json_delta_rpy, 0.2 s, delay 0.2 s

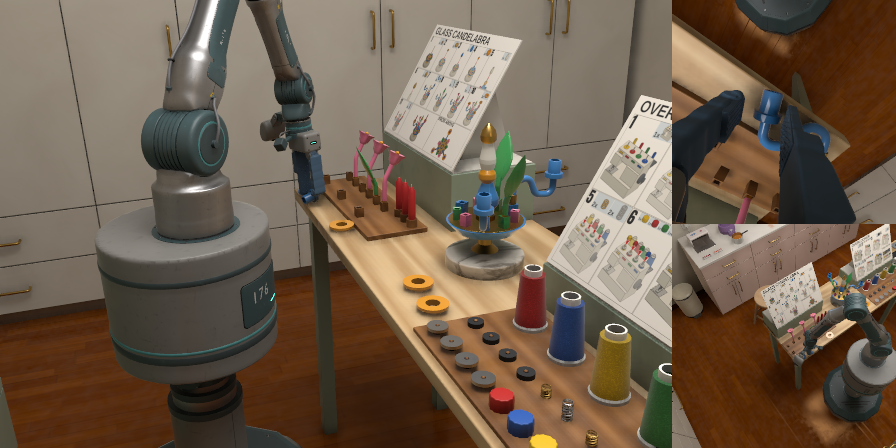R 99 417 793, 7 0 -100, -80 59 -5, 44. Base. Camera 735 -1112 1330, -32 88 -36, 94 33 -5

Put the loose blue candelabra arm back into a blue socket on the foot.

{"arm": {"position": {"x": 0.4, "y": -1.2, "z": -3.6}}}
